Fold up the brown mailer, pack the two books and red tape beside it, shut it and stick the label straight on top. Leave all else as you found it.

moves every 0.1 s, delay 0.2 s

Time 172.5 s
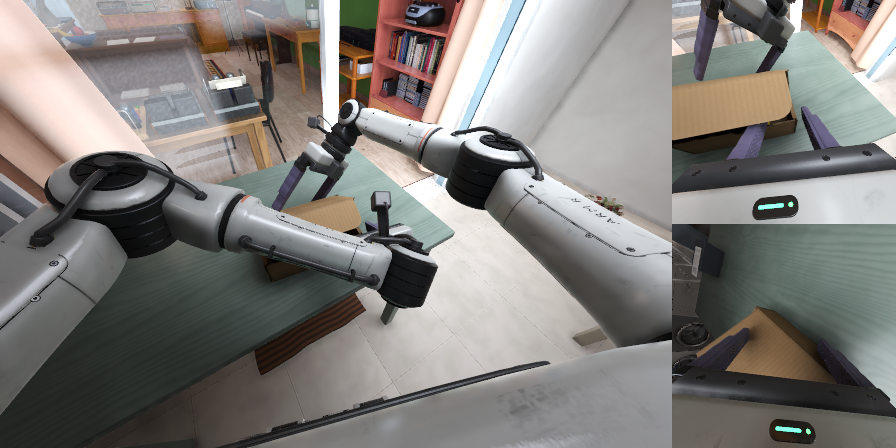C549 R474609358443576470551562560128e553549316 L512604335486563577596489526064e449541293 E488549

Re500500499 L488480468491498498460e488486500
L481475476491498498500e482469499
L483479485492499499500e483470498
L491490494496499500460e490486499
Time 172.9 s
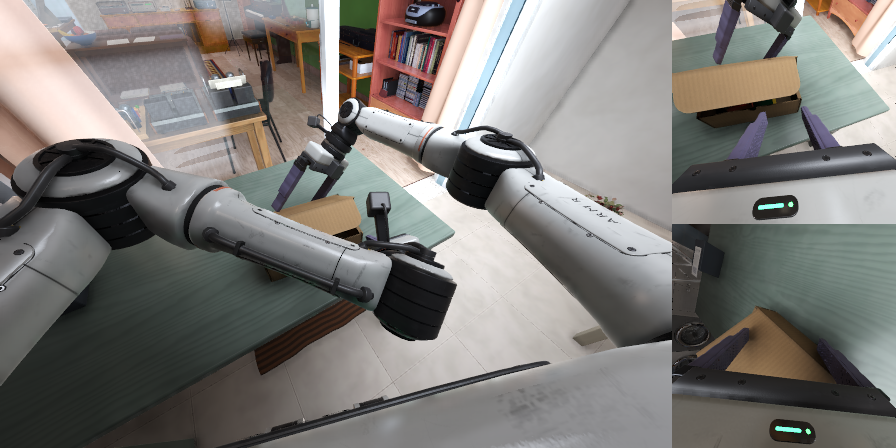C549 R474609358443576470551562560128e553550316 L509598320488571569595488528064e445537293 E488549

L498498499499499500472e497496500
hold
L500500501
hold
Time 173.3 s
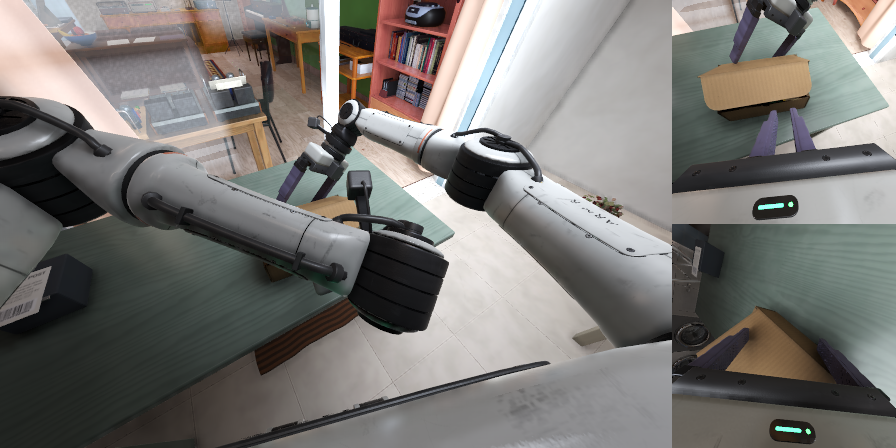C549 R474609358443576470551562560128e553550316 L504592316489576564595489530020e440530293 E488549

hold
hold
hold
L492492507497501499500
L485487513494501498500
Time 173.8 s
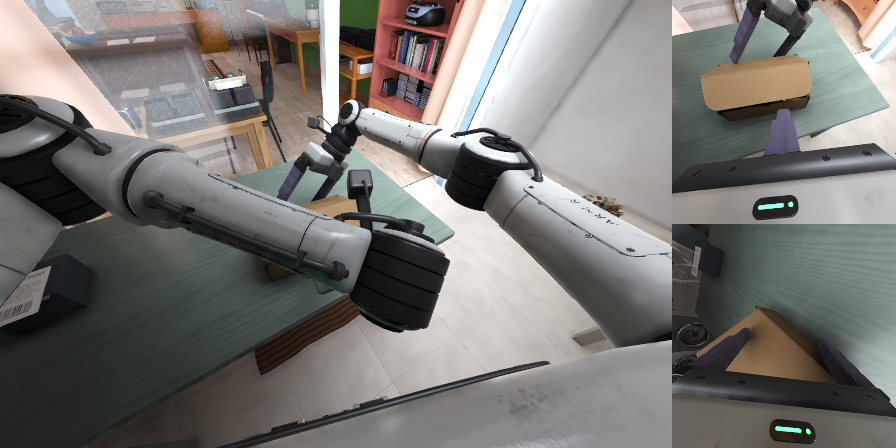C549 R473609358443576470551562560128e553550316 L504592316488576564595489530000e441530293 E488549

L485496514494500498500
L490510512495500498500
L494519511494500497500
L495522510492500496500
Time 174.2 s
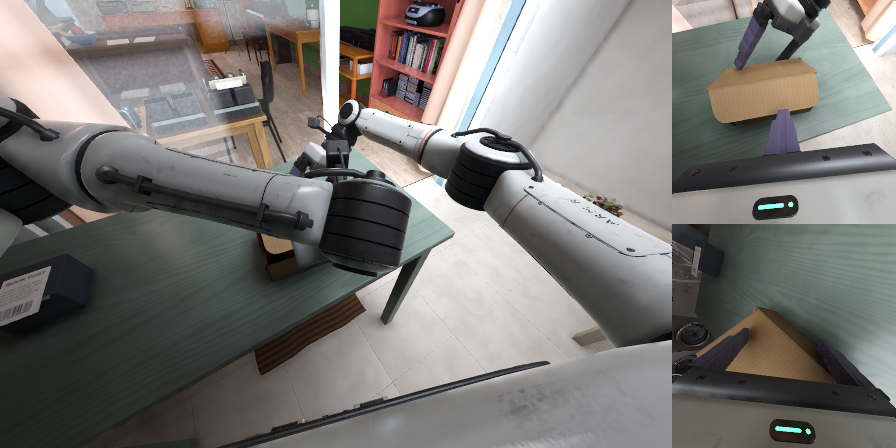C549 R474609358443576470551562560128e553550316 L499591322491581558595489530000e431530292 E488549

L495522511489500495500
L495520512486500494500
L495516513484500494500
R500500499 L495511513485500494500e490508498
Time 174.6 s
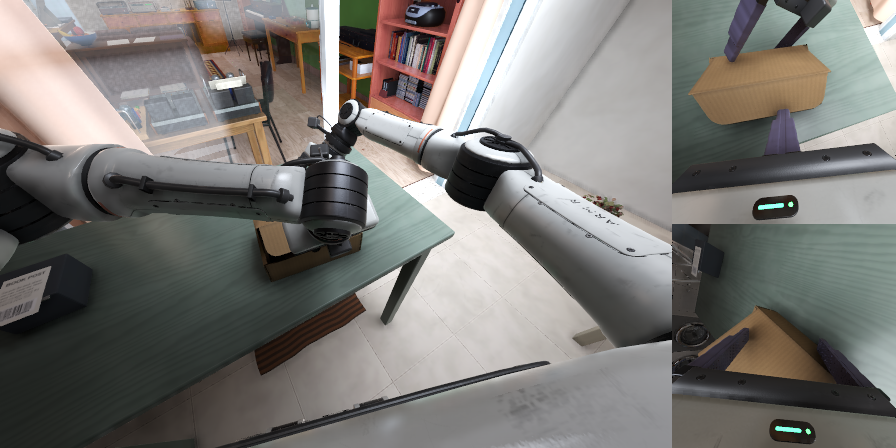C549 R473609358443576470551562560128e553550316 L497599325496589546594488532000e426535291 E488549

L497506508491500495500
L499502503
L499500501
hold
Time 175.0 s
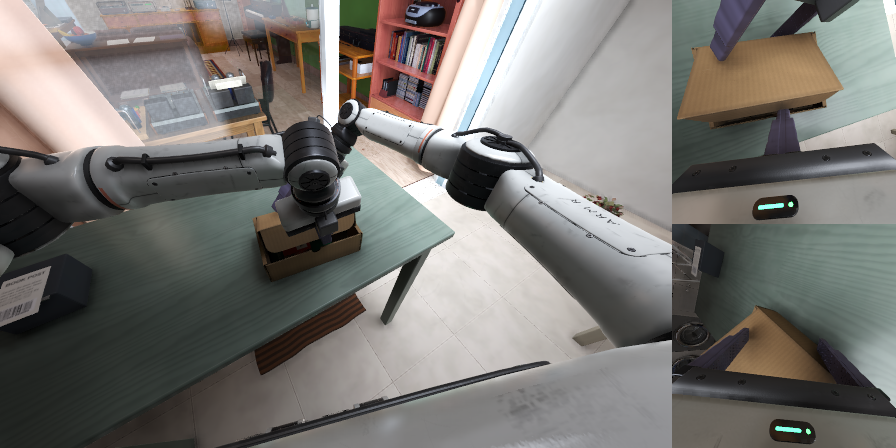C549 R473609358443576470551562560128e553550316 L496604329503596529593486534000e421539290 E488549

hold
R501501499502499498500 L500501501498500500500
R501503498504498497500 L500502500496500499500
R501503498504497497500 L500505500495500498500
R502504498503497496500 L500508500495500497500
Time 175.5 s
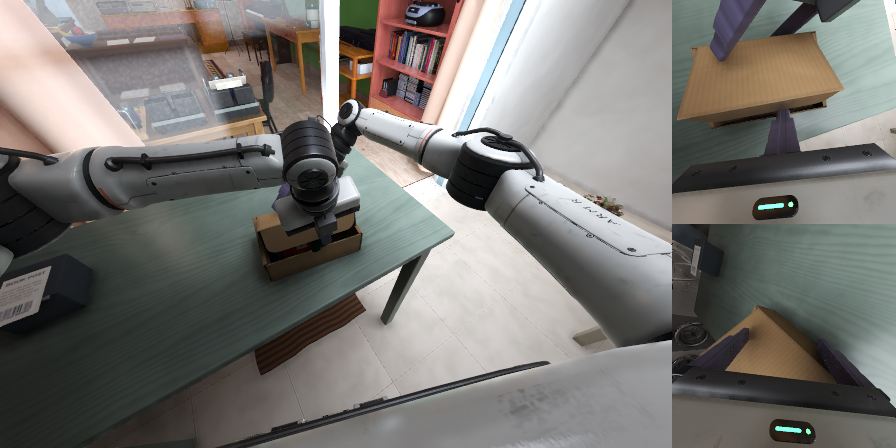C549 R474609358444578471551559562128e554549316 L496604330504596527593487534000e421540290 E488549

R502504498503497495500 L500508499496500498500
R502505498503497494500 L501505497497499499500
R502505498504498494500 L503501493
R502506498504498495500 L504498489500500500500
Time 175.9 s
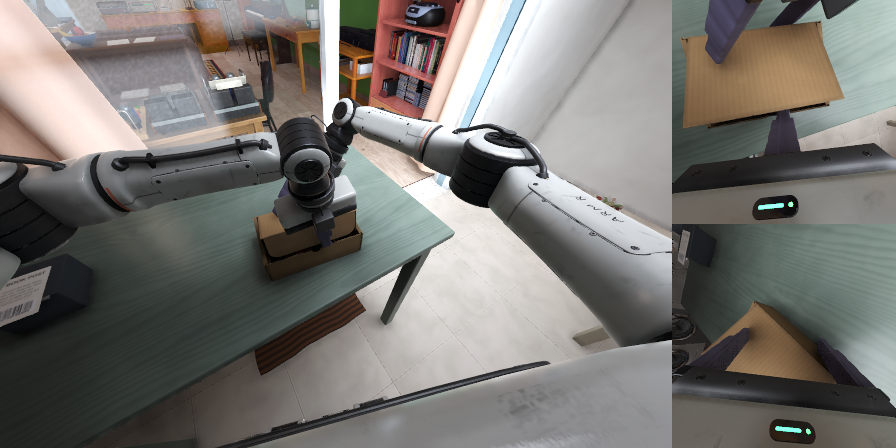C549 R474610358449581473551554567127e554548316 L496606329507598521593486535000e420542290 E488549

R502506499503498494500 L503492488
R501506500503498494500e491492500 L501488488
R501506500504499494500e494493501 L499492492
R501507500503499494500e494496499 L500497497
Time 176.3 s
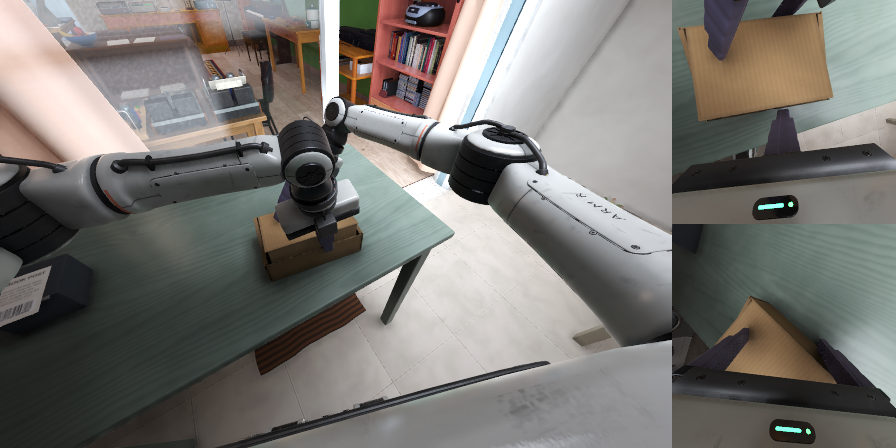C549 R475612357457587475553546571128e551546316 L497604324507598520592486536000e420541290 E488549

R501510501502499495500
R501512501502500495500
R501508501502500497500
R501509501
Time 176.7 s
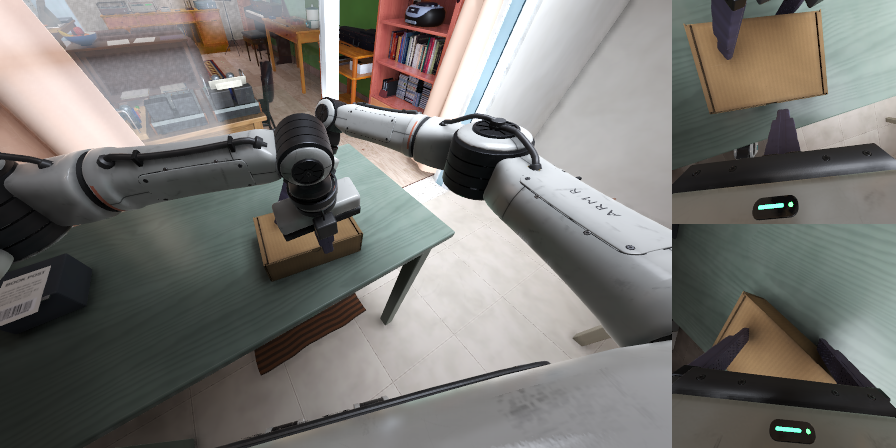C549 R475615357464590478555540574128e549545316 L497603323507598520592486536000e419540290 E488549

hold
hold
R500502503 L483487497501505504540
R499494505 L464476493501510509500e478477492
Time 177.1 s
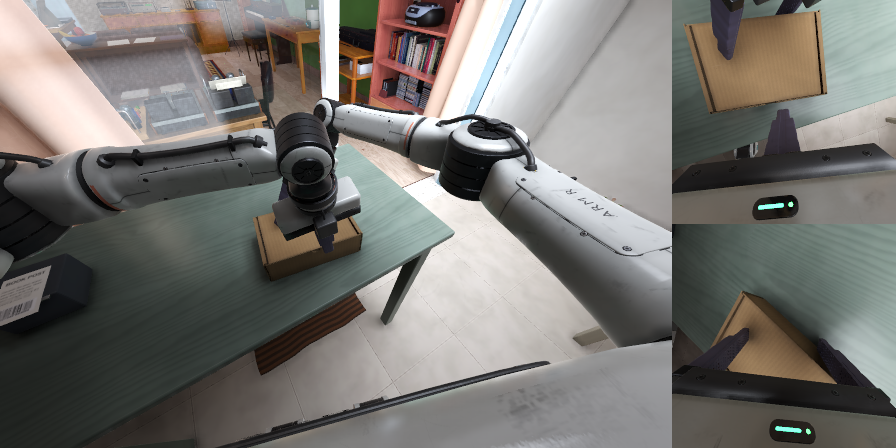C548 R475615357464591477555540574128e548545316 L497603323507598520592486536000e419540290 E488549

R498475508504498496500 L452481492501512510500
R499457508506495495500 L448493493501512510500
R510453509506494494500 L445499495502511510500
R523459508505494494500 L445500496502511510500
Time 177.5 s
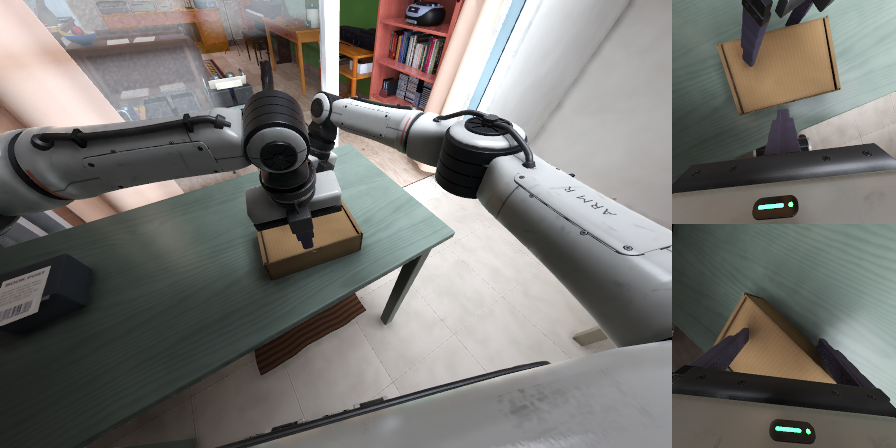C549 R475611358467592479555537575128e545542316 L484596321500598521597495524000e411534287 E488549

R539473506505494495500 L446501495501511510500
R548487502504494495500e545484504 L446501495501511510500e468494473
R553498499504494495500e549488502 L446501495501511510500
R553503497504494495500e548493499 L446500496502511510500
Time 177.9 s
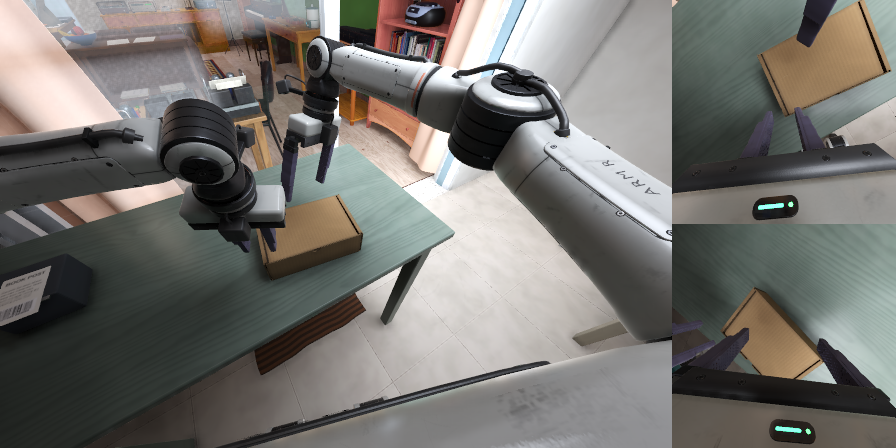C549 R487593362478596485550524583128e556530317 L457596318489596525599510504040e392532274 E488549

R553505496504494495500e546495496 L446501496501511510500
R552505496504495495500e544497493 L446500496501510510500
R552505496503495495500e540497491 L447500495502510509500
R553505497503494495500 L447500495502510509500
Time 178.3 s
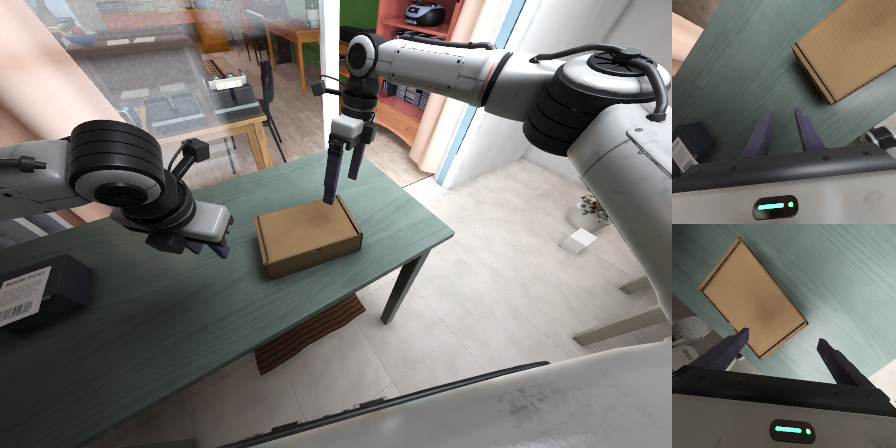C549 R510594360486599490544515589128e577527314 L433596317480593531596524488040e378532259 E488549

R553504497504494495500 L447500494501510509500
R553505497504494494500 L447501492501510509500
R552505497504494494500e533498484 L448501489502510509500
R548504497504495495500e531498483 L449500487502510510500
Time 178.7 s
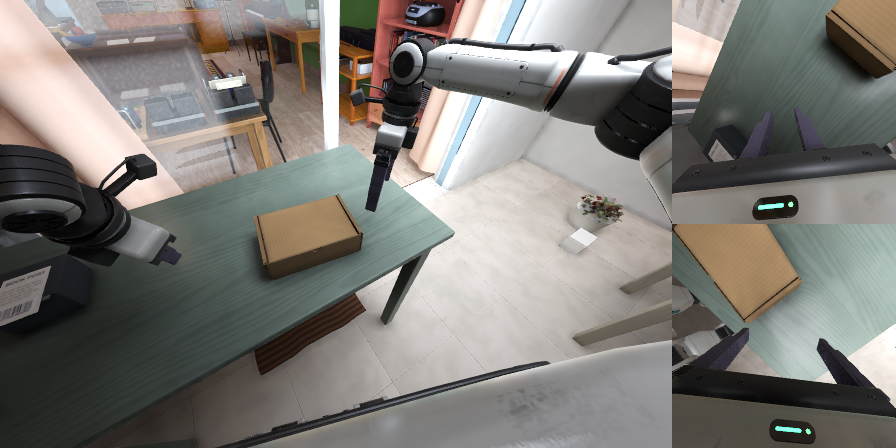C549 R531596359493600495538507592128e590527310 L413596315474590536590535476040e370533245 E488549

R530502498 L450500484501511510500
R511502499500499499500 L451500481502512511500
L453500476502513511500
L457500472502514512500
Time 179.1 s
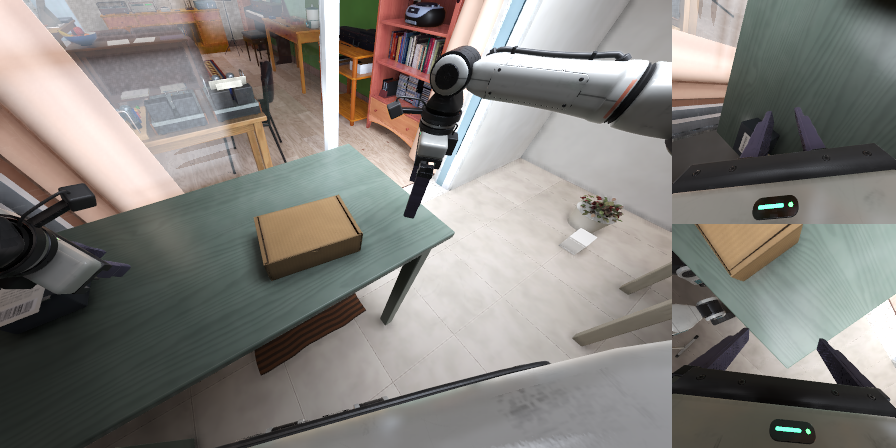C549 R550598358499600500531500595128e602527304 L390597310468585543580548463040e364537222 E488549

L462499467502513512500
L465500464502512511500e525510431
L467502463502512510500
L469508465502512510500
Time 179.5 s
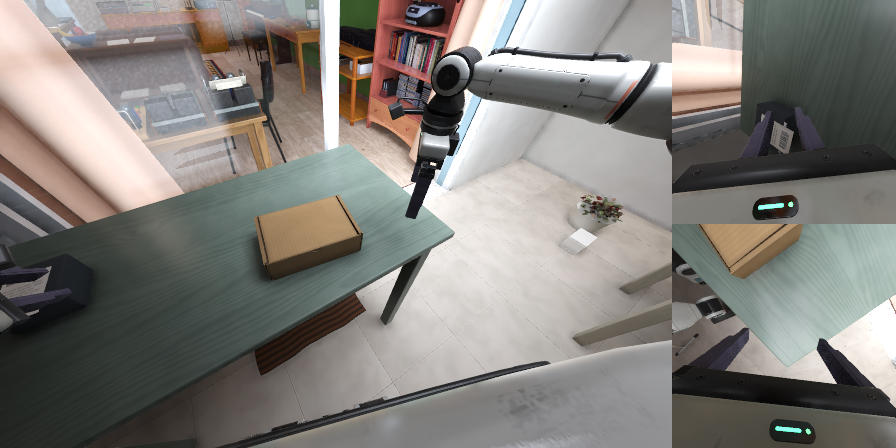C549 R550598357500600500531500595128e603527304 L369596295464576554559563450040e371541184 E488549

L474521477502512511500
R500500501 L481532491502512511500e512500485
L491524498501508507500e504503496
L498509499e501502500
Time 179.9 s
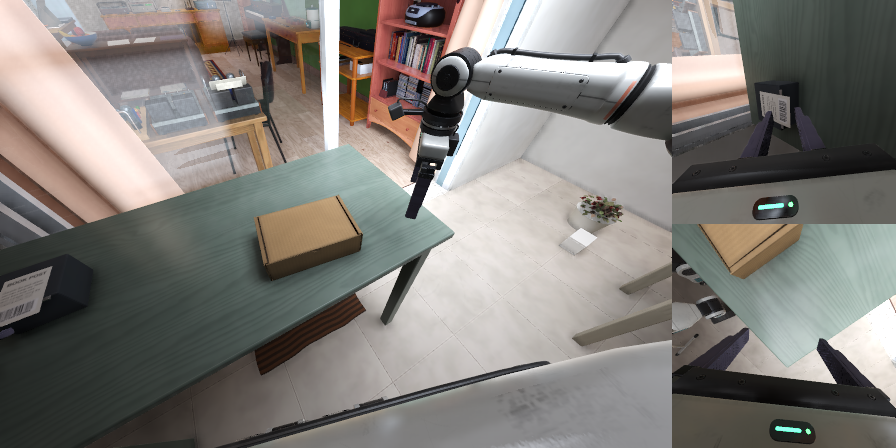C548 R550598358500600500531500595128e602527304 L357601284463570562541572444040e380542169 E488549

L500500500
hold
hold
hold
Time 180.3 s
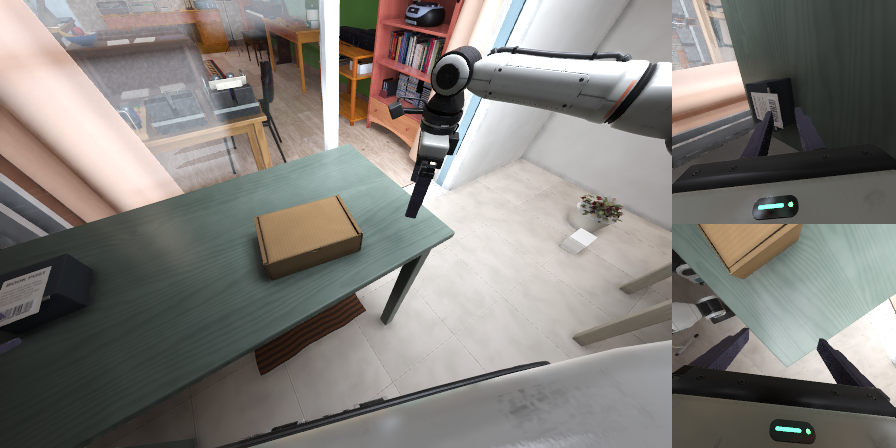C549 R550598358500600500531500595128e602527304 L355607283463567565532575442040e382542167 E488549

L496501506
L492502513
L490502516
L490501514500500500460
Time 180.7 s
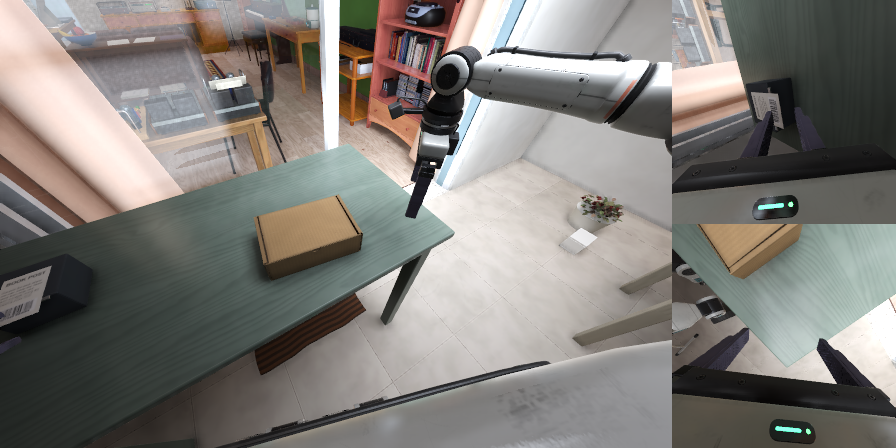C549 R550598358500600500531500595128e602527304 L354607284463567565532575442040e381542168 E488549

L493499509
L497496505
L499493503e500503500
L499491503
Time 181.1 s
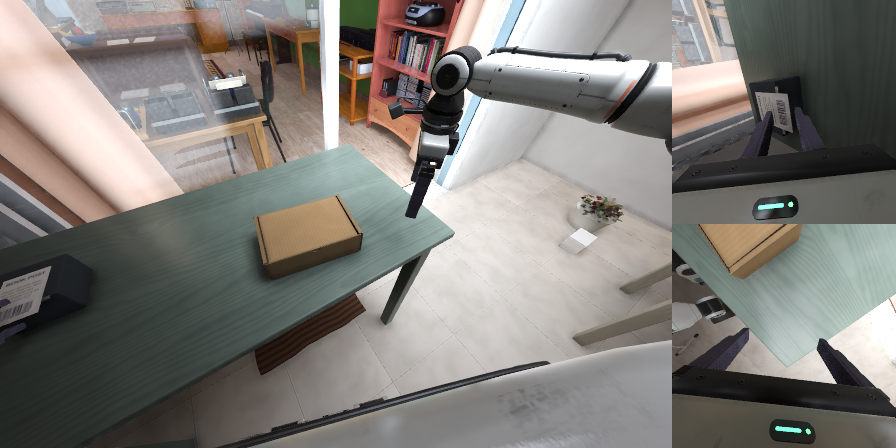C549 R550598358500600500531500595128e602527304 L351608290464567565533574442040e377542174 E488549

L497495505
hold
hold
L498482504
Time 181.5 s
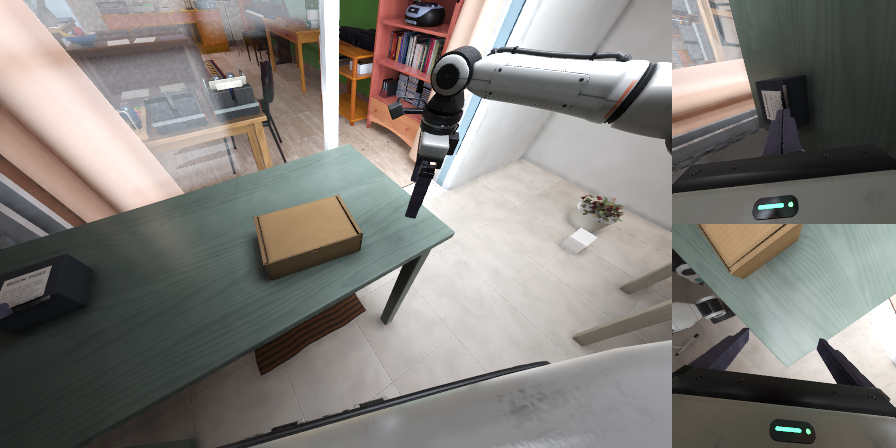C549 R550598358500600500531500595128e602527304 L350604291463566565532575442000e377542174 E488549

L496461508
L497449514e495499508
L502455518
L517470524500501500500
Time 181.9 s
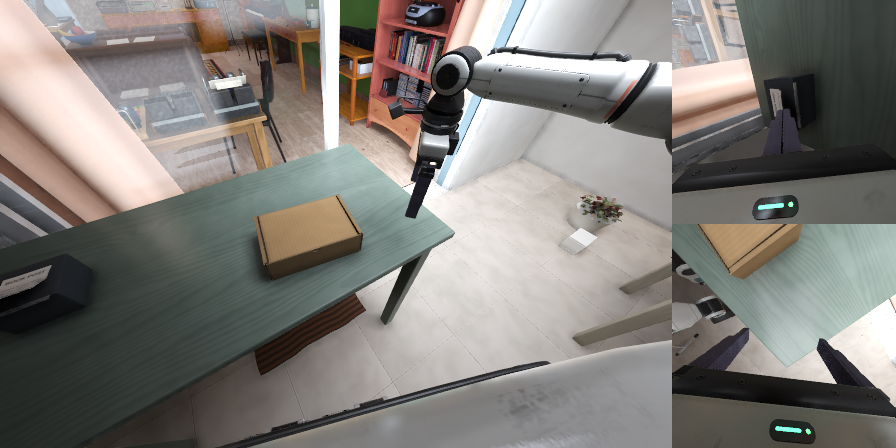C549 R550598358500600500531500595128e602527304 L349593293463567565533574442000e376541176 E488549

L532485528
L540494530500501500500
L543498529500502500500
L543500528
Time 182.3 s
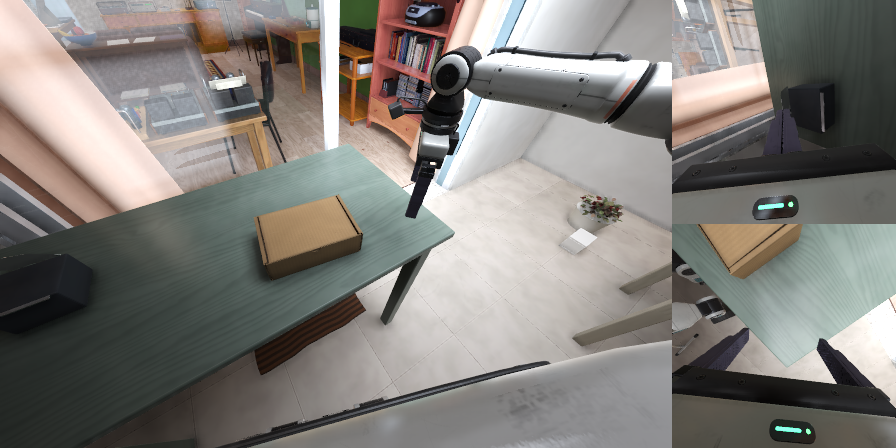C549 R550598358500600500531500595128e602527304 L359582304464567565532574441000e369540188 E488549

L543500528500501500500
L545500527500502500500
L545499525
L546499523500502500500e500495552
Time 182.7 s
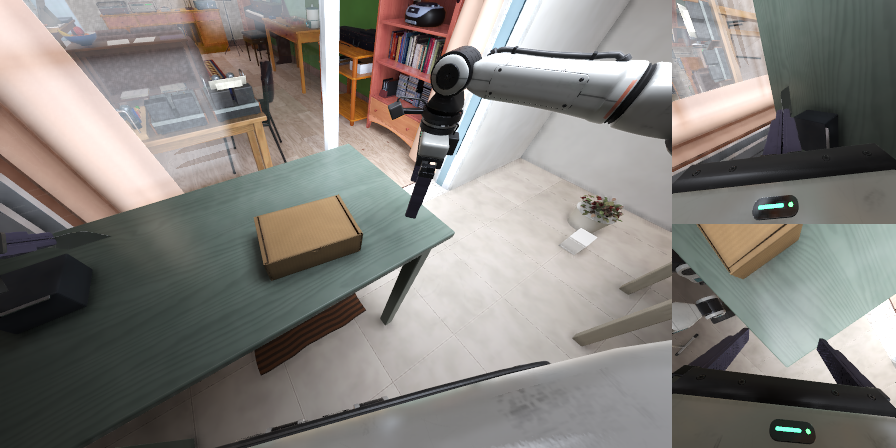C549 R550598358500600500531500595128e602527304 L378582316466567566531574440000e365538209 E488549

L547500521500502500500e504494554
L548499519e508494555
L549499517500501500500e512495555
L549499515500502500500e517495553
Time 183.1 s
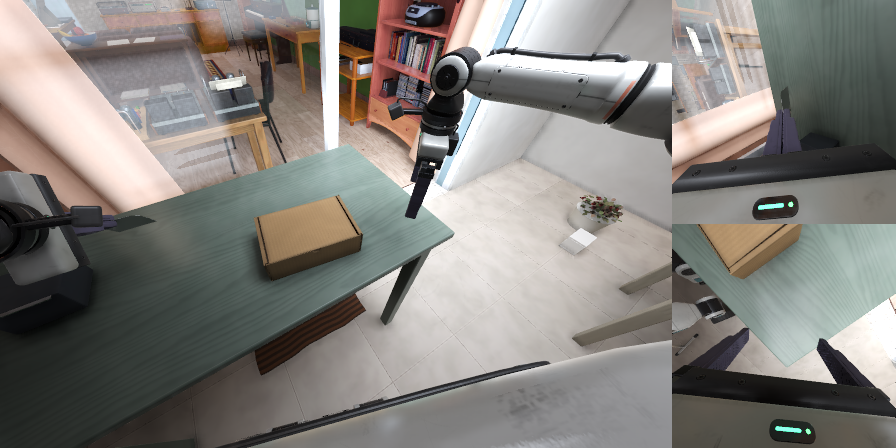C549 R550598358500600500531500595128e602527304 L396582325467567567529574440000e365537227 E488549

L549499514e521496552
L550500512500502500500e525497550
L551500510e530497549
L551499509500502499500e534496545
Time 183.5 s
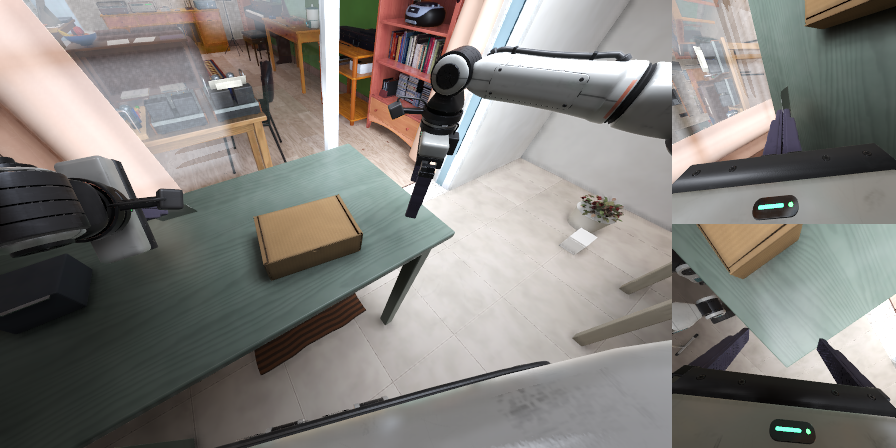C549 R550598358500600500531500595128e602527304 L420581332468567567528574439000e376534256 E488549

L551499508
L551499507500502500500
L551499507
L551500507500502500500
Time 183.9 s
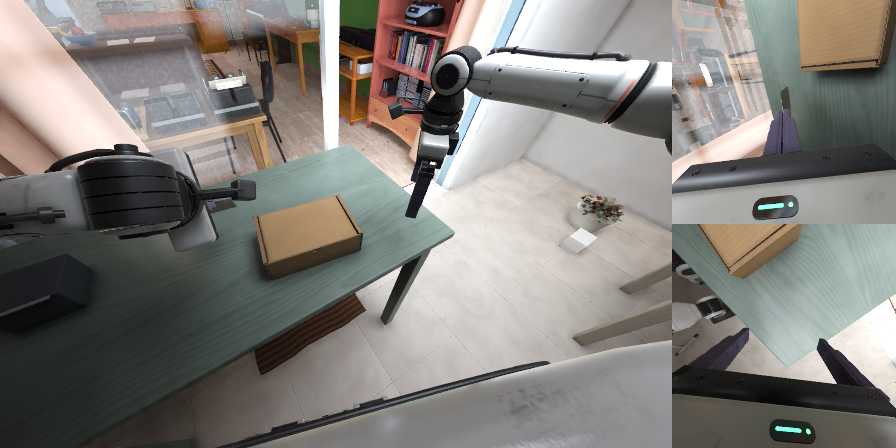C549 R550598358500600500531500595128e602527304 L443581336470567568527574439000e392533275 E488549

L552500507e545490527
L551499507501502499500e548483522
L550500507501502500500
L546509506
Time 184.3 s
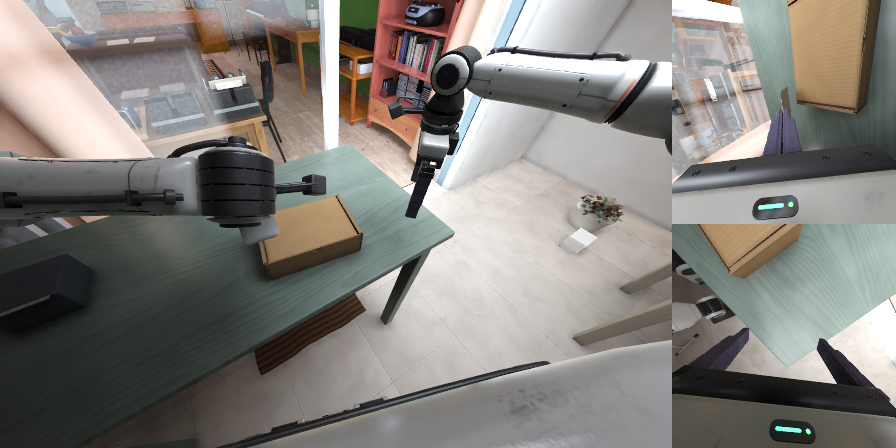C549 R550598358500600500531500595128e602527304 L463581338471567568526574438000e407532285 E488549

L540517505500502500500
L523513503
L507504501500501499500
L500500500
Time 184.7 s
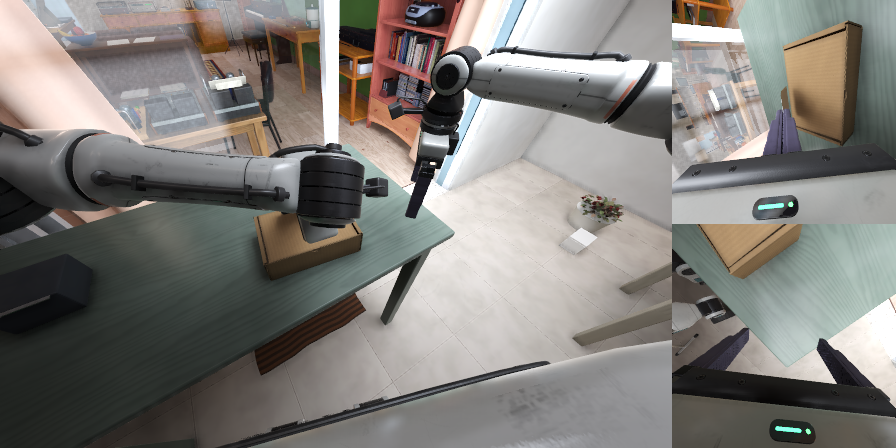C549 R550598358500600500531500595128e602527304 L483584341472567569524574438000e426532291 E488549

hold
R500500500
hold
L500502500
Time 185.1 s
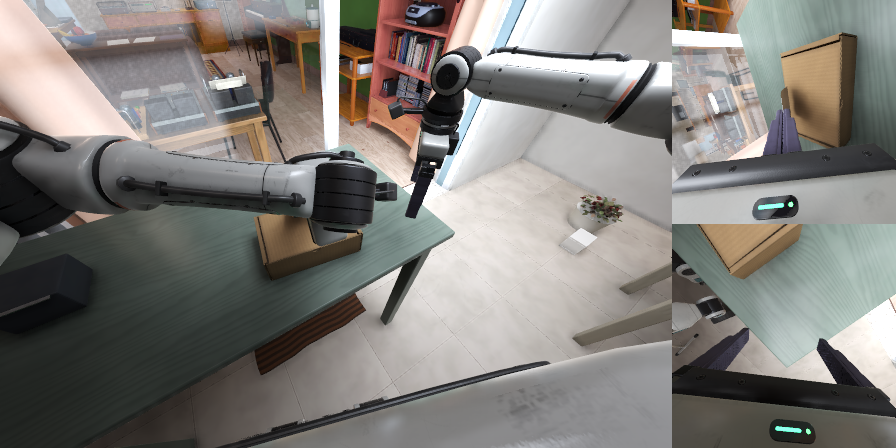C549 R550598358500600500531500595128e602527304 L485585341473567569524574438000e428532292 E488549

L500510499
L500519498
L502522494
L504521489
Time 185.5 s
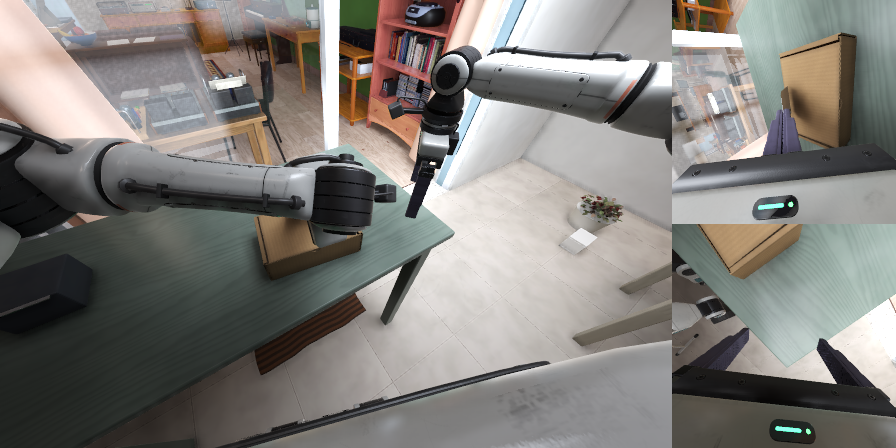C549 R550598358500600500531500595128e602527304 L485587341473567569524574438000e428533292 E488549

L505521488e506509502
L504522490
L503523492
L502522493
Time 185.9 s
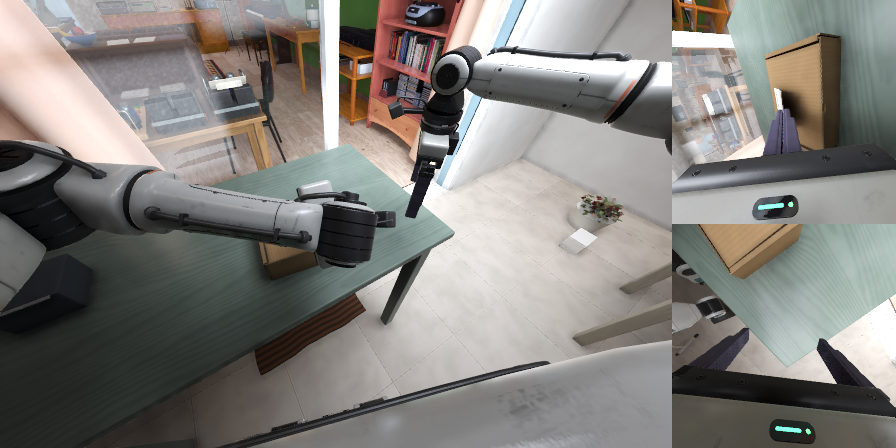C549 R550598358500600500531500595128e602527304 L486597337473567569524574438000e430538292 E488549

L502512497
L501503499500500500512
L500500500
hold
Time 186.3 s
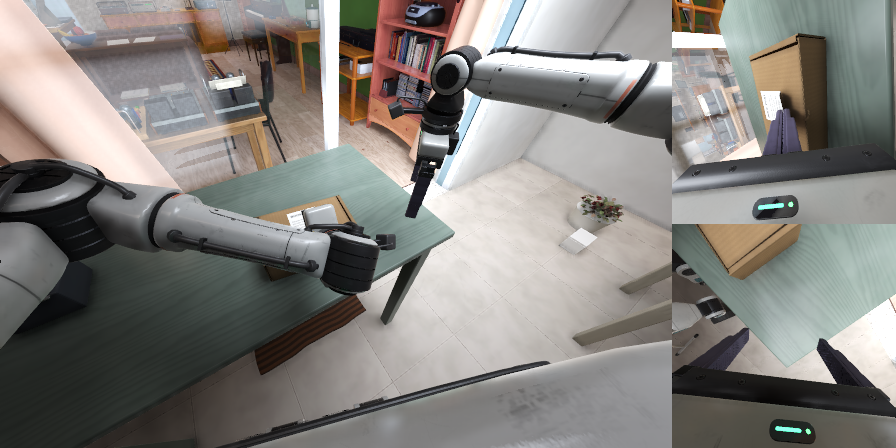C549 R550598358500600500531500595128e602527304 L487605334473567570524575438000e432543293 E488549

hold
L501499498
L506498485e508496501
L510497473e515488503
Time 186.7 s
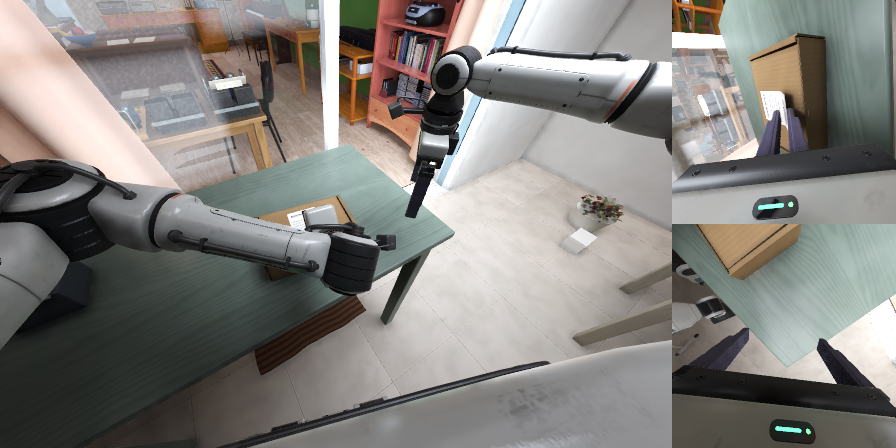C549 R550598358500600500531500595128e602527304 L487605334473567570524575438012e432543292 E488549

Re500501500 L508498480e512489503
L503500493
hold
hold
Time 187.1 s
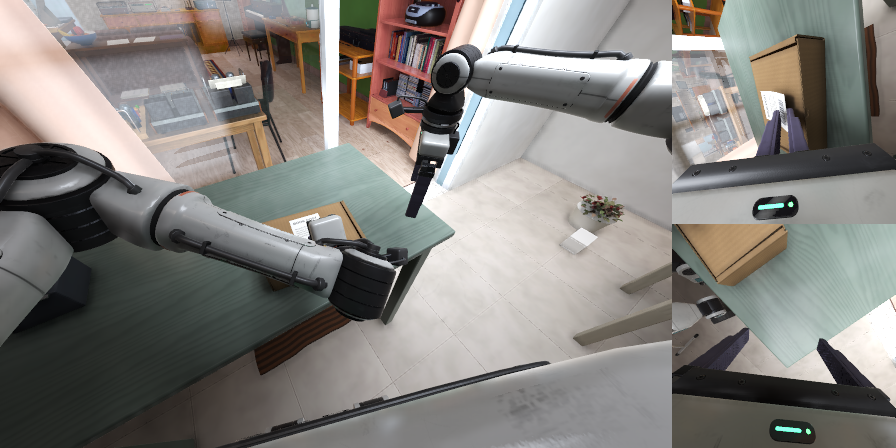C549 R550597357500600500531500595128e602527304 L490603327473567570524575438012e436539293 E488549

hold
hold
L491500521500500500488
L484501539
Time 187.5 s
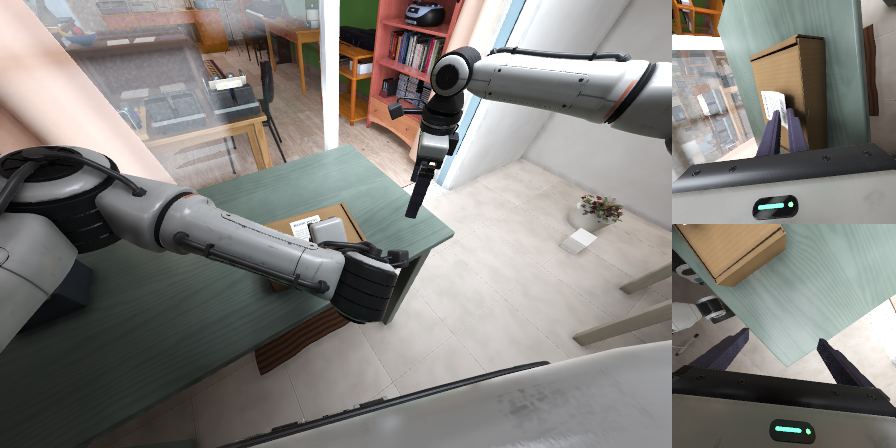C549 R550598358500600500531500595128e602527304 L490604326473567569524574438012e436540293 E488549

L487509531
L496517511
L500514500
L500510498
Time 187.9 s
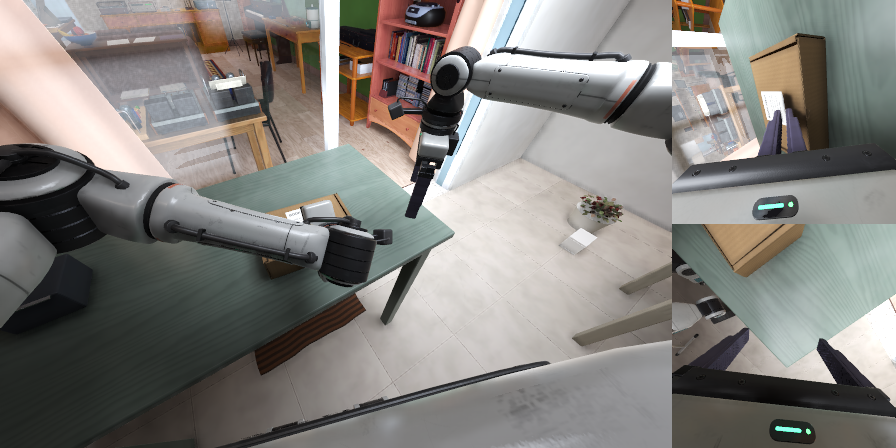C549 R550598358500600500531500595128e602527304 L486606337473567569524574438001e432540292 E488549

L500500499
L498493502497501500500
L493492516e490490499
L488498528e489492498
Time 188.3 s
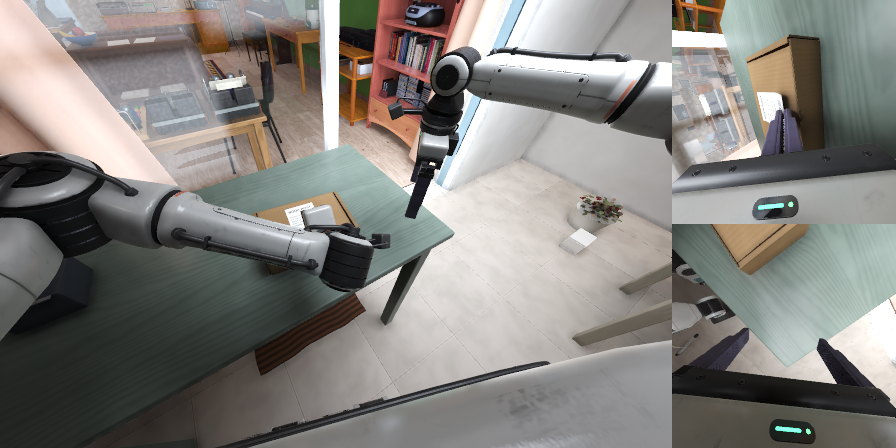C549 R550598358500600500531500595128e602527304 L486606338473565571524576439002e431540293 E488549

L490506523e494499499
L497514508
L500516499
L500511498
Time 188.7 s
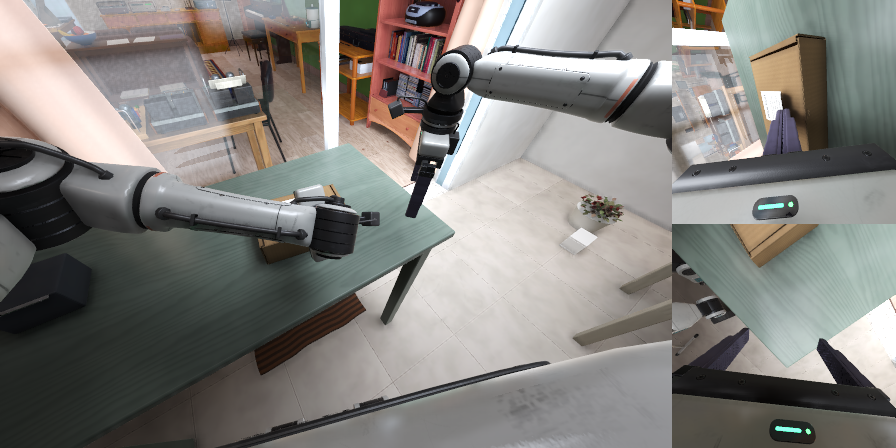C549 R550597358500600500531500595128e602527304 L482604347474566570524575438000e428537292 E488549

L500502498
L499494501
L494493515
L489499527
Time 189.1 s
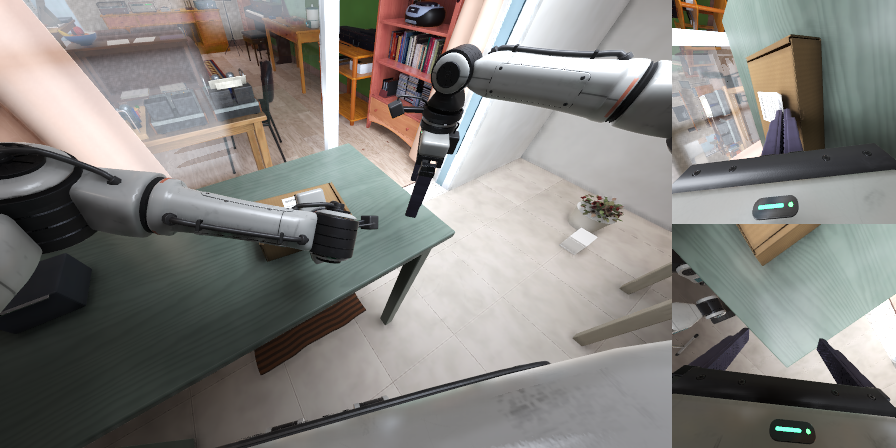C549 R550597358500600500531500595128e602527304 L482606347473565571524576439002e429538292 E488549

L490506522
L497513507
L501515498
hold
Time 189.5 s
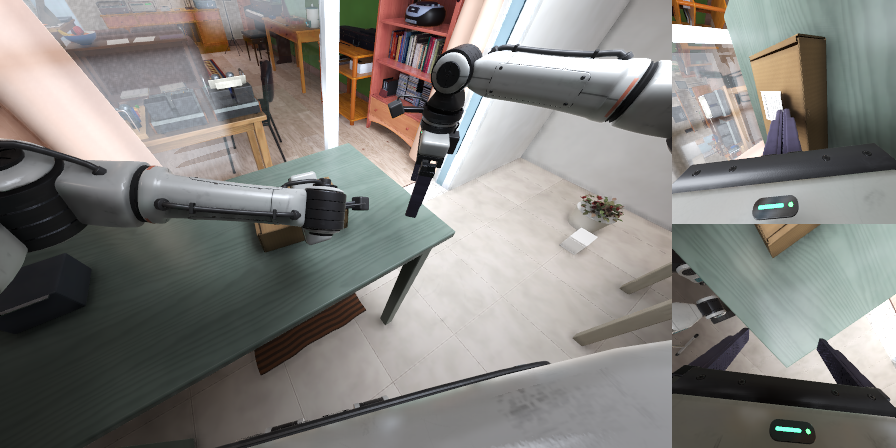C549 R550597358500600500531500595128e602527304 L479604356474566570524575438000e426538292 E488549

hold
hold
hold
Re500499500 L498488493e495488499
